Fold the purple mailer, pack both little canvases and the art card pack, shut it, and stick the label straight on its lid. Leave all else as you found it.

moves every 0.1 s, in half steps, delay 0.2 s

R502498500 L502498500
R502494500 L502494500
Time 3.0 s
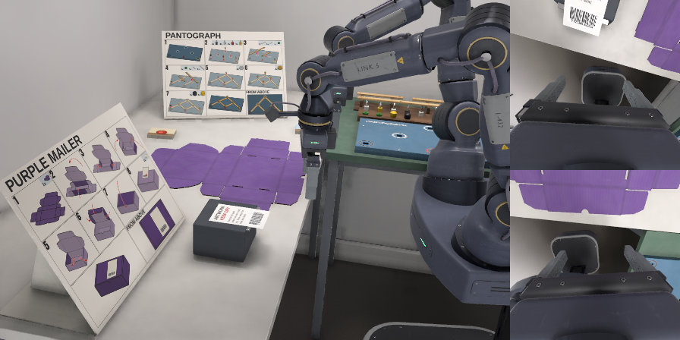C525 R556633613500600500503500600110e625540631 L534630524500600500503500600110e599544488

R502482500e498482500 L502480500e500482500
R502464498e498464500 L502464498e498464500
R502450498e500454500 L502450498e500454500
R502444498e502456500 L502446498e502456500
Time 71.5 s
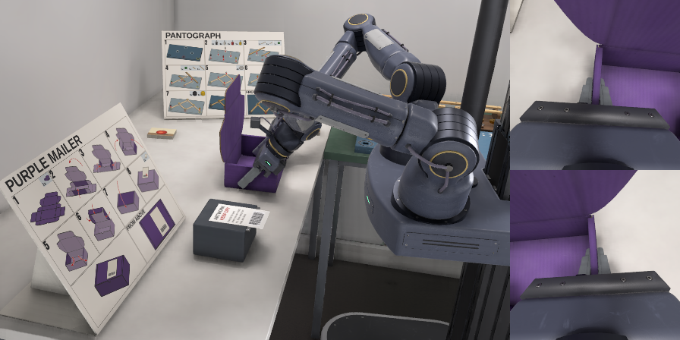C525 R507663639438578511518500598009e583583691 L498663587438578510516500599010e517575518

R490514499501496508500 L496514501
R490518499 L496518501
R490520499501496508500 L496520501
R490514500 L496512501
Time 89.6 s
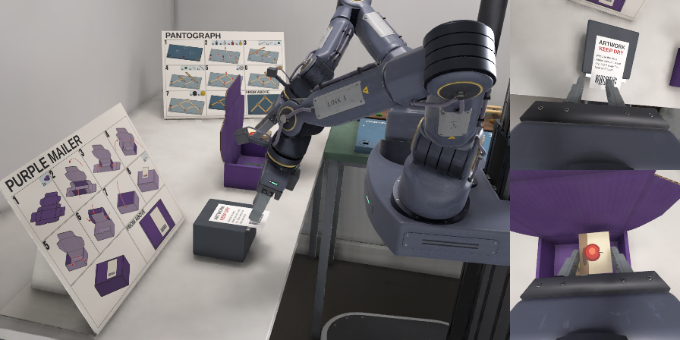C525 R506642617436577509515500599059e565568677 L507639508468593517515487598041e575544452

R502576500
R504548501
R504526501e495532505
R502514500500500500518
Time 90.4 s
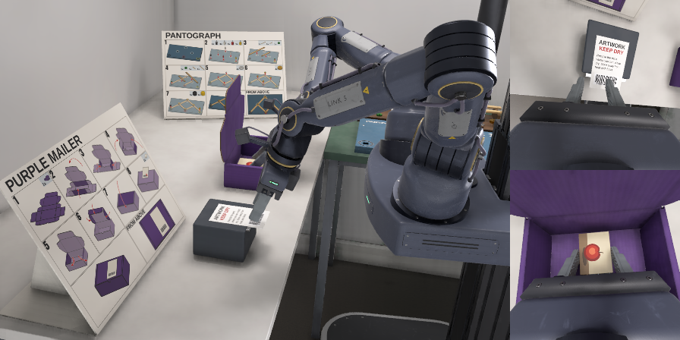C525 R505660613436577510515500599066e557584677 L507639508468593517515487598041e575544452

hold
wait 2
R500494500
R500474500
R502448500
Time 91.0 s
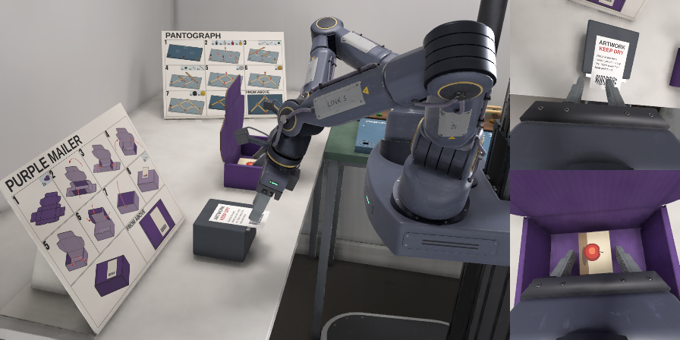C525 R505660613437577510515500599077e557584677 L507639508468593517515487598041e575544452

R504424501
R503410505500498500513
R503430531503490494500
R505460563503482490500e601440529
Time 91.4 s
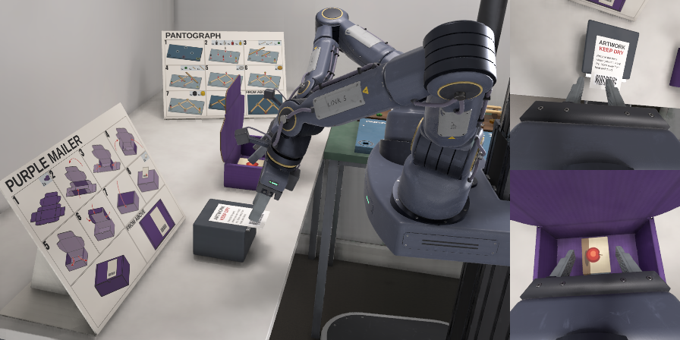C525 R505648613436577510515500599077e562570677 L507639508468593517515487598041e575544452

R507484586504476486500e615454531
R510494595504472484500e612454519
R509496598504470484500e598458507
R507496598506470487500e580472504
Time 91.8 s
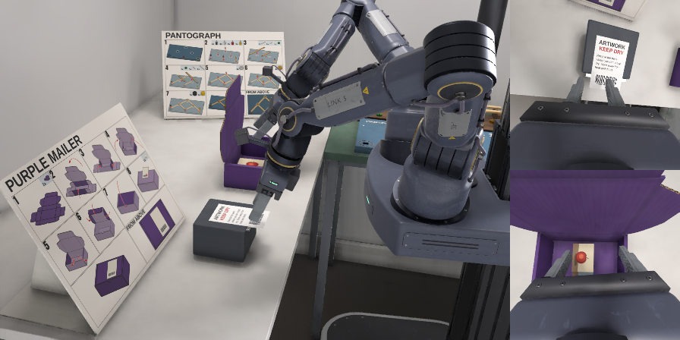C525 R506641627442582503501497600090e585558682 L507639508468593517515487598041e575545452

R507496598506472487500e565494510
R509498598506472485500e552520518
R507498598507470483500e539540526
R502504591507470483500e518550529
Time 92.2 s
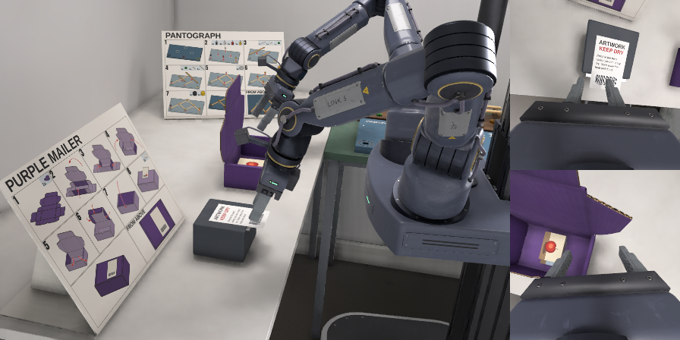C525 R508640648451587495480494598090e600557684 L507639508468593517515487598041e575544452

R479524574506470485500
R453548556506470485500
R439560545506470485500
R435560545506470485500
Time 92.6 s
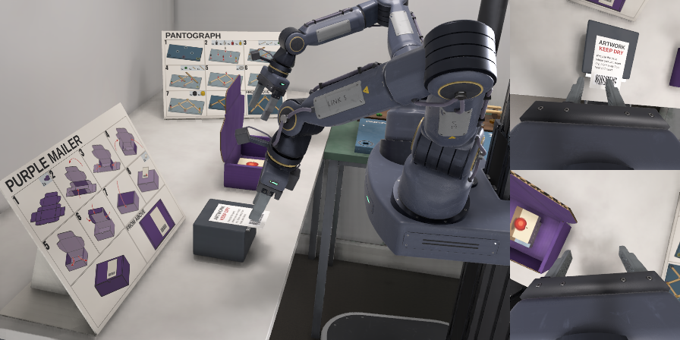C525 R505643666464593489458494591090e597569690 L507639508468593517515487598041e575544452

R437558543508470485500
R437560545508470485500e405570484
R439558543508472485500e403570473
R441556542508474485500e406568464
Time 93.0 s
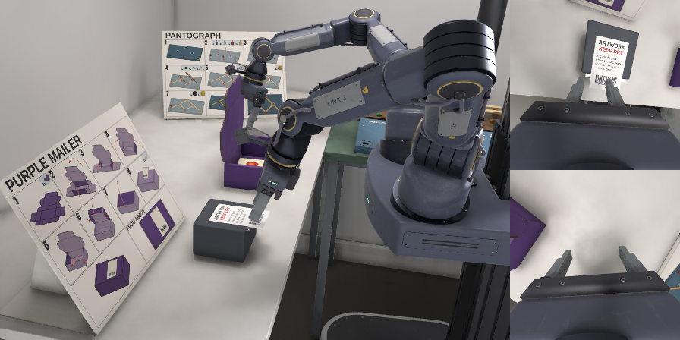C525 R491657676478596486439497579090e578585689 L507639508468593517515487598041e575544452

R464532523505482491500e438536470
R489512508e478510487
hold
hold
